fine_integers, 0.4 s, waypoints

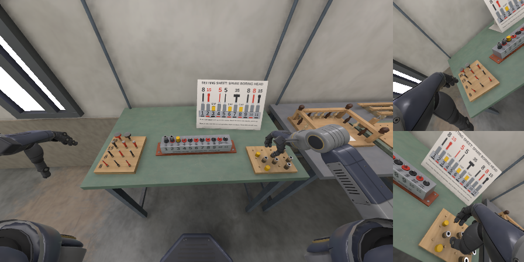R 462 -338 135, 0 1 -100, 100 4 0, 35, tips 15 22 124, 24 72 125, 6 72 125, -10 40 66, -22 39 59. L 349 438 255, 0 0 -100, -100 0 0, 96, tips 15 12 123, 21 -106 124, 4 -106 125, -13 -107 122, -28 -104 102. Base. Head 0 46. Camera 113 0 616, 70 0 -72, 0 -100 0
46237,-33759,13522,-21684,-22681,-81,3516,1501,2172,12400,2403,7173,12492,643,7202,12529,-958,4000,6581,-2168,3890,5942,34880,43770,25455,22201,-22201,-18,9600,1501,1198,12309,2110,-10565,12424,398,-10619,12530,-1255,-10691,12154,-2814,-10437,10222,0,0,0,-33,7984

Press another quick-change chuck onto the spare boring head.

44012,-42895,12502,-21700,-22670,-34,3486,1515,2177,12401,2400,7179,12490,647,7210,12534,-961,3991,6581,-2146,3907,5902,34889,43752,25478,22202,-22202,-31,9600,1500,1195,12309,2112,-10563,12425,398,-10616,12531,-1257,-10692,12153,-2815,-10435,10223,5,-1,-2,-41,7994
